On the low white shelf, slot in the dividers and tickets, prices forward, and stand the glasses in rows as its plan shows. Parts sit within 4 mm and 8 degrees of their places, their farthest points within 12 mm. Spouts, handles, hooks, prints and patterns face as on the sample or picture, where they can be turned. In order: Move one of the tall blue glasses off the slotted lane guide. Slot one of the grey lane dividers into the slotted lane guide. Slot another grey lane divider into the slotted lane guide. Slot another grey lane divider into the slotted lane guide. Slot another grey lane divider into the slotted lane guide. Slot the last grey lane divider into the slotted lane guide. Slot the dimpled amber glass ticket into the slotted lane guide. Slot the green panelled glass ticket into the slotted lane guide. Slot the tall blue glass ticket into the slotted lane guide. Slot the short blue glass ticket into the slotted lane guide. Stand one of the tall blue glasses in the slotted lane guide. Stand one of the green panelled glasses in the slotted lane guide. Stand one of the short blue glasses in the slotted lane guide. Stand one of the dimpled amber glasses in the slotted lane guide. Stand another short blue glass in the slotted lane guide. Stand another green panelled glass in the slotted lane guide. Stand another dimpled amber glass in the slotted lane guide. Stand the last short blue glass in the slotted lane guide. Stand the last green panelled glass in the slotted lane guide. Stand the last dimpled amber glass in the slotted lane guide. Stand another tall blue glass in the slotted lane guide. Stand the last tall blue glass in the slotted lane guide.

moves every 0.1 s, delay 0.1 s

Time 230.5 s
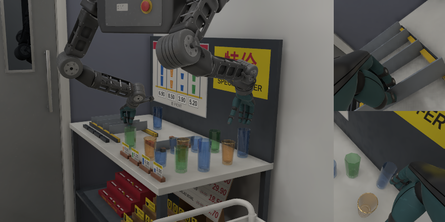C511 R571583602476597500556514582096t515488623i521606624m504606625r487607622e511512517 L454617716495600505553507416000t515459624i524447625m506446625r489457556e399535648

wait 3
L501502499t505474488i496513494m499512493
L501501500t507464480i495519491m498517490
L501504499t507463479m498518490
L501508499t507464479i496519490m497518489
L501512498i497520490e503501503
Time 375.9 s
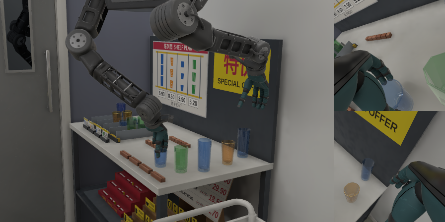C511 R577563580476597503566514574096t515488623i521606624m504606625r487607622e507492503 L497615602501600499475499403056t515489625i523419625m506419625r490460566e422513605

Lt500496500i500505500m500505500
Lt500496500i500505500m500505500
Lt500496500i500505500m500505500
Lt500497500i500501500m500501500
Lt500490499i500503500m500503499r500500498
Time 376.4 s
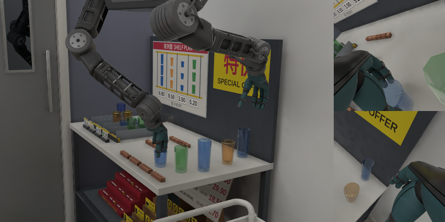C511 R577563580476597503566514574096t515488623i521606624m504606625r487607622e507492503 L497615602501600499475499403047t515487625i524424626m506424626r490460566e422513605

Lt501483498i499506499m500506498r500500497
L500499500t501482497i499508498m500508497
L500493500t501481497i499511498m500511497r500500497
L500486500r500500497e492497501
L500481500e490496501
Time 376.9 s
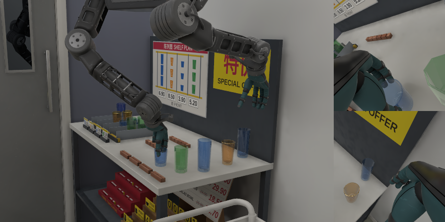C511 R577563580476597503566514574096t515488623i521606624m504606625r487607622e507492503 L497613602501600499475499403045t515485625i524425625m507425625r490460562e422513605

L500482500r500499497
L500488500
hold
Lm499509498r500499498
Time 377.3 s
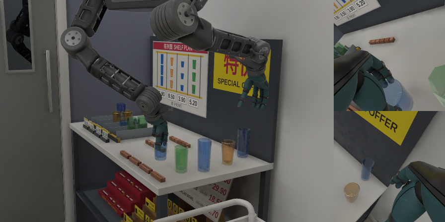C511 R577563580476597503566514574096t515488623i521606624m504606625r487607622e507492503 L497608602500600499475499403045t515485625i524425625m507425625r490459559e418511605

hold
hold
L498490504r500499498
L495481510
L488476522500499500500
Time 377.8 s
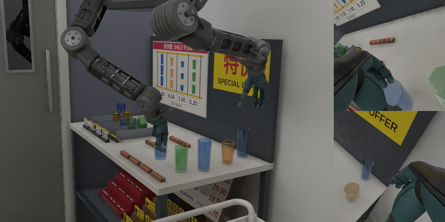C511 R577563580476597503566514574096t515488623i521606624m504606625r487607622e507492503 L497606602501600499475499403045t515485625i524425625m506425625r490458557e417511605

L482478534500498500500
L477482544500497500500
L474487549501497501500
L473491551e472490529
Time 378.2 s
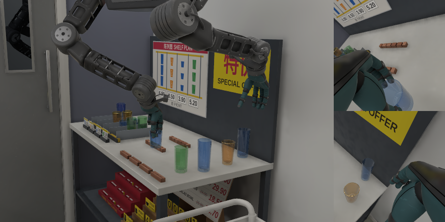C511 R577563580476597503566514574096t515488623i521606624m504606625r487607622e507492503 L491598614501600498477498403045t515485625i524425625m506425625r490457555e406506610

L473494551500498500500e474490532
L472496551500497500500e476488532
L473497551500497500500e479487530
L473498551501497500500e481486530
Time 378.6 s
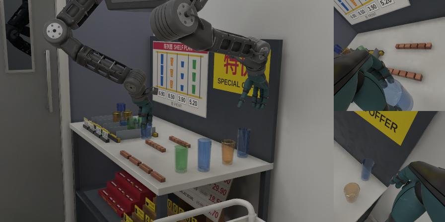C511 R577563580476597503566514574096t515488623i521606624m504606625r487607622e507492503 L480595634500600498480499402045t515485625i524425625m506425625r490457555e396502622

L473499552501497500500e483486531
L473499551
L473499551500497500500
L473499551500497501500
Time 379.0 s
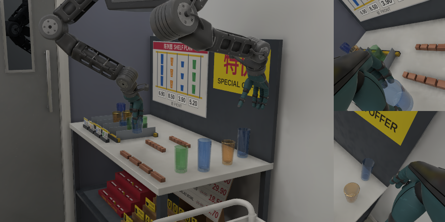C511 R577563580476597503566514574096t515488623i521606624m504606625r487607622e507492503 L469594655500600499484499401045t515485625i524425625m506425625r490457555e388496635

L473499551500497501500e489482531
L473499551501498500500e490481533
L472499552501497500500
L473500551500497500500
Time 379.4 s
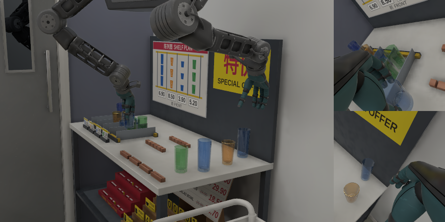C511 R577563580476597503566514574096t515488623i521606624m504606625r487607622e507492503 L458594675500600499488499401045t515485625i524425625m506425625r490457555e383489647

L473501551500497500500
L473504551500498500500
L472507550500497501500e501489524
L474512550
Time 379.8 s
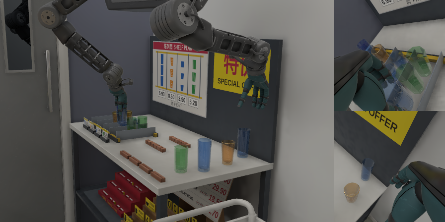C511 R577563580476597503566514574096t515488623i521606624m504606625r487607622e507492503 L447595695500600499492499400045t515485625i524425625m506425625r490457555e381482657

L475517547500498500500
L480525538500498500500
L485530528
L492531515
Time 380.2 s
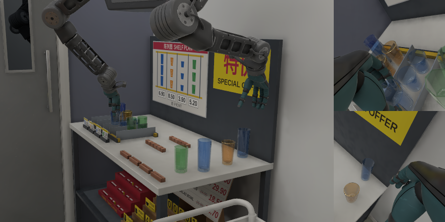C511 R577563580476597503566514574096t515488623i521606624m504606625r487607622e507492503 L437601714500600499495499400045t515485625i524425625m506425625r490457555e384483663

L496527507
L499517501
hold
hold
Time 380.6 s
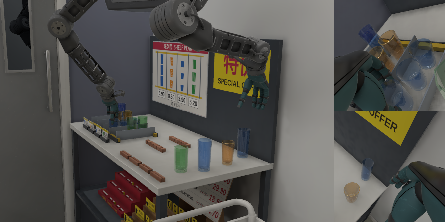C511 R577563580476597503566514574096t515488623i521606624m504606625r487607622e507492503 L435612718500600499495499400045t515485625i524425625m506425625r490457555e389492660

hold
hold
L500502501500499500500
L499505501
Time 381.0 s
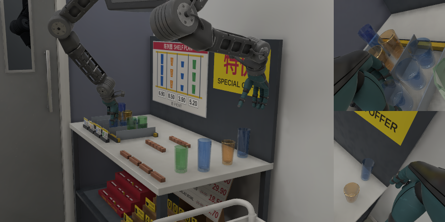C511 R577563580476597503566514574096t515488623i521606624m504606625r487607622e507492503 L435612718500600499495499400045t515485625i524425625m506425625r490457555e389492660

L500507500
L500507499t501486498i499508499m500507499e504504500
Lt500495500i500503500m500502500
Lt500501500i500499500m500499500
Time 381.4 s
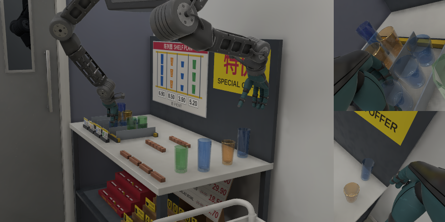C511 R577563580476597503566514574096t515488623i521606624m504606625r487607622e507492503 L435615718500600499496499400045t515485625i524425626m506425626r490457555e391494659

Lt500503500i500497500m500497500
Lt500505500i500495500m500495500
Lt500507500i500491500m500491500r500502505
Lt500504500i500493500r500501505
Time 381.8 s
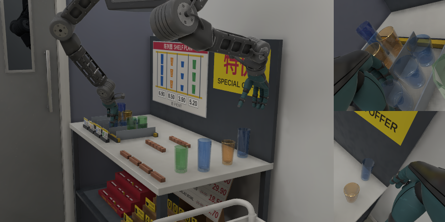C511 R577563580476597503566514574096t515488623i521606624m504606625r487607622e507492503 L435615718500600499496499400054t515489625i524421626m506421626r490457555e391494660

Li500496500m500496500r500501505
Lt500499500r500501506
hold
Lm500498500r500501504
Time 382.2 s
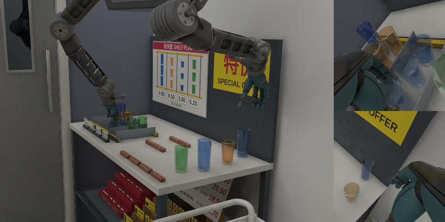C511 R577563580476597503566514574096t515488623i521606624m504606625r487607622e507492503 L435615718500600499496499400061t515492625i524415626m506416626r490459563e391494660

hold
Lm501498499
hold
L500494501m500497500
L500483500
L504474493500501500500t500502499i500498499m500497500
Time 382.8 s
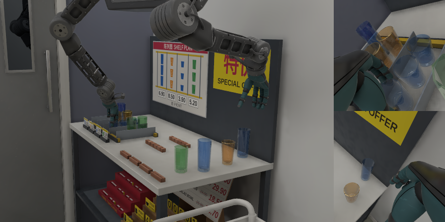C511 R577563580476597503566514574096t515488623i521606624m504606625r487607622e507492503 L435614718500600499496499400061t515491625i524415626m507415625r490460566e391494660

L510471482500502500500i500498500m500499500
L519475469500503500500t500502500e487482500
L525480459500505500500
L530485453500506500500
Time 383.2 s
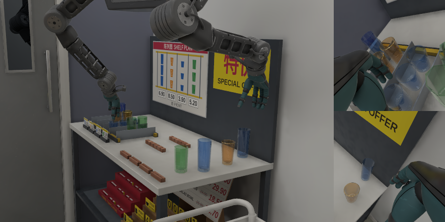C511 R577563580476597503566514574096t515488623i521606624m504606625r487607622e507492503 L438604712500600499494499400065t515493624i524413626m507413625r490460566e385486661

L531489450500506500500
L532493449500506500500e500509482
L532495450500506500500e503512481
L532497449500506500500e505514479
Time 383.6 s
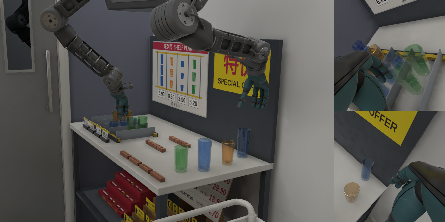C511 R577563580476597503566514574096t515488623i521606624m504606625r487607622e507492503 L451599693499600500486499401066t515494625i524413626m506413625r490460566e383487655

L532498449500506499500
L531499449499506499500
L531499450499506500500
L532498449500506500500e512517475
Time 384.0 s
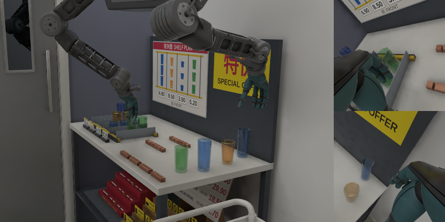C511 R577563580476597503566514574096t515488623i521606624m504606625r487607622e507492503 L463598673500600500478500403066t515494625i524413626m506413625r490460566e386493645

L532498449500506500500
L531498450500506500500
L531499450500506500500
L532499449500506500500
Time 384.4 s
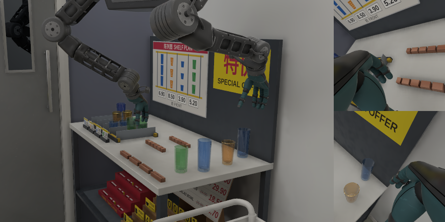C511 R577563580476597503566514574096t515488623i521606624m504606625r487607622e507492503 L476597653500600500470499405066t515494625i524413626m506413625r490460566e391500635

L532498449500506500500e519515475
L531498449499506500500
L531498450499506499500
L531499449500506499500
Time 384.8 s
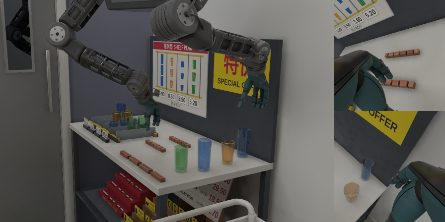C511 R577563580476597503566514574096t515488623i521606624m504606625r487607622e507492503 L489596632499600500462500408066t515494625i524413626m506413625r490460566e399506624

L532499449500506500500
L532499449500506500500
L532500449500506500500e529509478
L531501450500506500500
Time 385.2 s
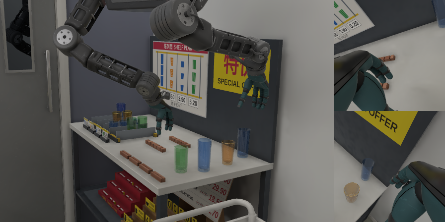C511 R577563580476597503566514574096t515488623i521606624m504606625r487607622e507492503 L502596612500600500454500411066t515494625i524413626m506413625r490460566e410510613

L531503451499506500500
L527506456499506500500
L520509467
L512508482500502500500
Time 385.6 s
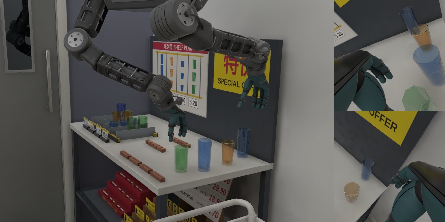C511 R577563580476597503566514574096t515488623i521606624m504606625r487607622e507492503 L514597593500600500447500415066t515494625i524413626m506413625r490460566e423513604

L504504492
hold
hold
hold
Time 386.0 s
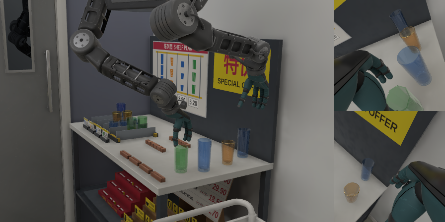C511 R577563580476597503566514574096t515488623i521606624m504606625r487607622e507492503 L517599588500600500445500416066t515494625i524413626m506413625r490460566e427513602

L501510500500502500500
L501519500499503500500
L501524501
L500521500
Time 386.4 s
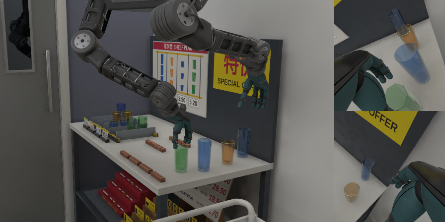C511 R577563580476597503566514574096t515488623i521606624m504606625r487607622e507492503 L517603588500600500444499417066t515494625i524413626m506413625r490460566e429514603

L500513500
hold
L500501500
Lt500496500i500504500m500505500
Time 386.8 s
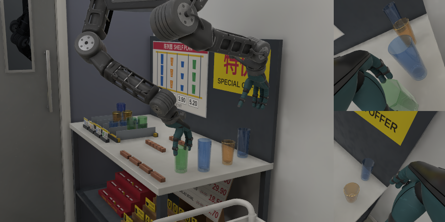C511 R577563580476597503566514574096t515488623i521606624m504606625r487607622e507492503 L517608588500600499443499418066t515494625i524413626m506413625r490460566e431515604

hold
Lt500496500i500504500m500505500
Lt500496500i500504500m500505500
Li500505500m500505500
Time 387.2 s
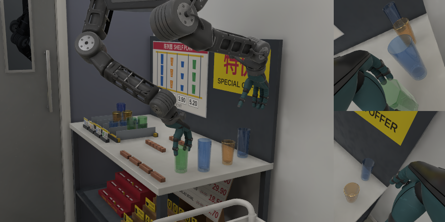C511 R577563580476597503566514574096t515488623i521606624m504606625r487607622e507492503 L517608588500600499443499418058t515490625i524417626m506417625r490460566e431515604

Lt500496500m500505500
Lt500496500i500505500m500505500
Lt500501500i500505500m500501500
Li500506500m500499500
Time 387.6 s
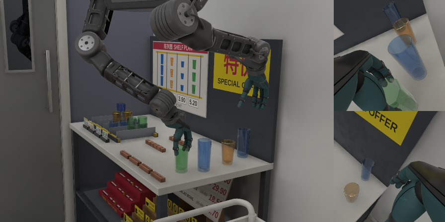C511 R577563580476597503566514574096t515488623i521606624m504606625r487607622e507492503 L517608588500600499443499418050t515487625i524422626m506423626r490460566e431515604

Lt500493499i500502499m500503499
Lt501484498i499504499m500506498r500500497
Lt501479497i499506499m500509498
L500498500t501482498i499508499r500500497
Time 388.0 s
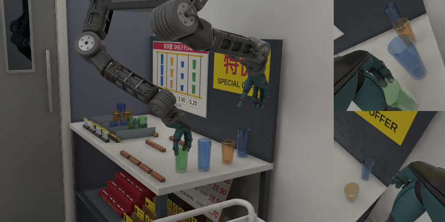C511 R577563580476597503566514574096t515488623i521606624m504606625r487607622e507492503 L517608588500600499443499418048t515486624i524423625m506424625r490460564e431515604

L500492500t501482497i499510498m500510498r500500497
L500485500
L500481499r500500497
L500482499
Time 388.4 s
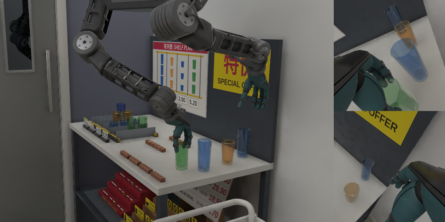C511 R577563580476597503566514574096t515488623i521606624m504606625r487607622e507492503 L517605588500600499443499418047t515486624i524424625m507424625r490460561e430515603

L500488500t501481497i499509499r500499497
hold
hold
Lr500499498
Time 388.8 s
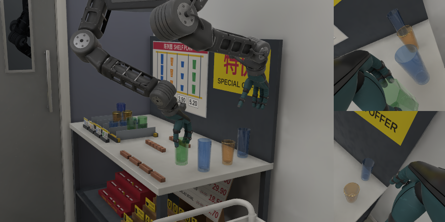C511 R577563580476597503566514574096t515488623i521606624m504606625r487607622e507492503 L517601588500600499443499418047t515486624i524424625m507424625r490459558e427513603

hold
L498496504500499500500
L493489511500498500500r500499499
L485485523500496500500
L476485537500493500500
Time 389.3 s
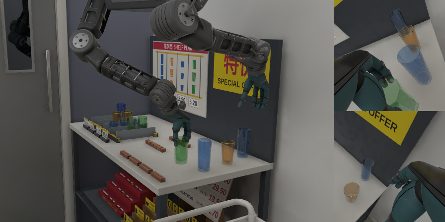C511 R577563580476597503566514574096t515488623i521606624m504606625r487607622e507492503 L516599590500600499444499417047t515486624i524424625m507424625r490458556e425513603

L470488548501491500500e467493520
L468491552501490500500e467493523
L468493552501490500500e469491523
L467495552500490500500e470490522
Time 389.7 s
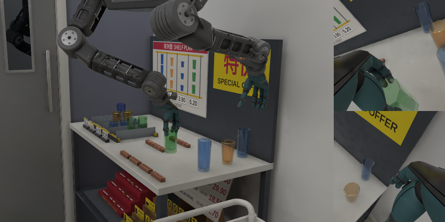C511 R577563580476597503566514574096t515488623i521606624m504606625r487607622e507492503 L505594606500600499454499411047t515486624i524424625m507424625r490457555e413510610

L467496552500490500500e472488522
L467497552500490500500e474488522
L467496552501490500500e476487522
L467496552501490500500e477487523
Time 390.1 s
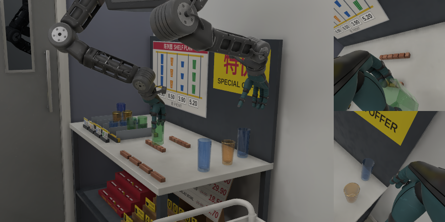C511 R577563580476597503566514574096t515488623i521606624m504606625r487607622e507492503 L492592627500600498466499406047t515486624i524424625m507424625r490457555e401506619

L467496552501490500500e479486523
L468497552500490501500e481485523
L467497552500490501500e482484523
L467497552500490500500e483484524
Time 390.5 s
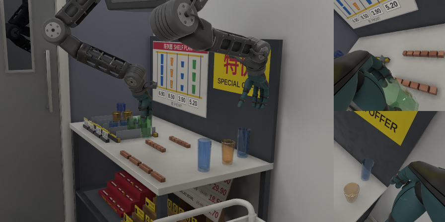C511 R577563580476597503566514574096t515488623i521606624m504606625r487607622e507492503 L479591648500600499480499402047t515486624i524424625m507424625r490457555e392500628

L467496552501490500500e484484524
L467496552501490500500e486483524
L468496552500490501500e488483524
L467498552500490501500e489483523
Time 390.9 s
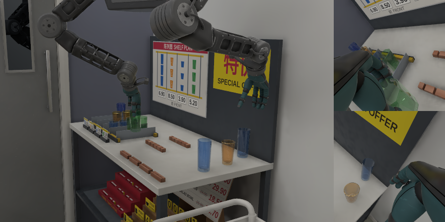C511 R577563580476597503566514574096t515488623i521606624m504606625r487607622e507492503 L466590668500600499493499400047t515486624i524424625m507424625r490457555e386493638

L468501551500491500500e492486521
L469507549501491500500e496491518
L472516542501492500500e502500513
L479526533500493500500
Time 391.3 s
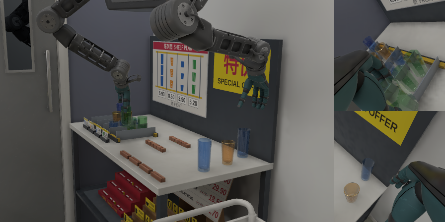C511 R577563580476597503566514574096t515488623i521606624m504606625r487607622e507492503 L453590689500600499506499400047t515486624i524424625m507424625r490457555e383488646

L487532521500496501500
L494533511500498501500
L498525503
L499513500
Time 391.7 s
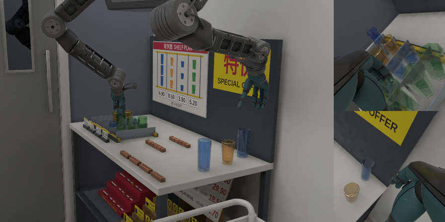C511 R577563580476597503566514574096t515488623i521606624m504606625r487607622e507492503 L446602699500600499513499401047t515486624i524424625m507424625r490457555e387493647

hold
hold
hold
hold
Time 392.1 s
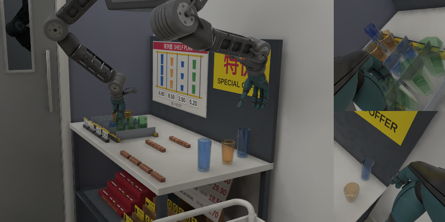C511 R577563580476597503566514574096t515488623i521606624m504606625r487607622e507492503 L446605699500600499513499401047t515486624i524424625m507424625r490457555e388495646

L500503500
L500506500
L500507500
L500506501t501486498i499507499m499507498
L500504500t500495500i500502500m500502500
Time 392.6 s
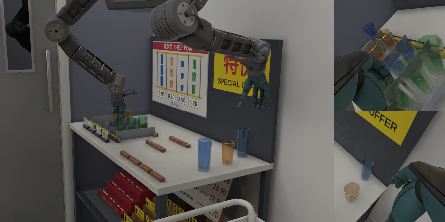C511 R577563580476597503566514574096t515488623i521606624m504606625r487607622e507492503 L446607699500600499513499401047t515486624i524424625m507424625r490457555e389497646

Lt500501500i500499500m500499500
Lt500503500i500497500m501497500
Lt500505500i500495500m500495500
Li500493500m500493500r500502505
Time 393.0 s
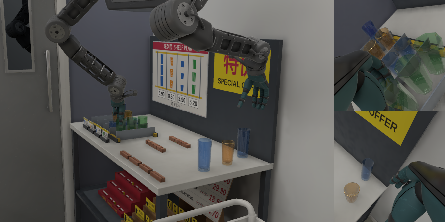C511 R577563580476597503566514574096t515488623i521606624m504606625r487607622e507492503 L446608699500600499513499401051t515488624i524422626m506422625r490457555e390497646

Lt500501500i500496500m500495500r500501506
Lm500498500r500500507
Lr500501506
Lt500499500
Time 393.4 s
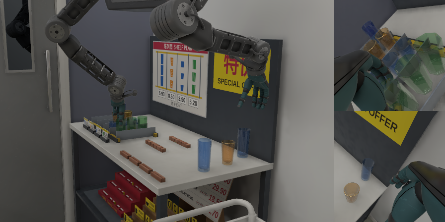C511 R577563580476597503566514574096t515488623i521606624m504606625r487607622e507492503 L446608699500600499513499401060t515491624i524417626m507416625r490458561e390497646

Lr500501503
hold
hold
L501490500
L503479498500501500500t500505500i500495500m500495500e490487507
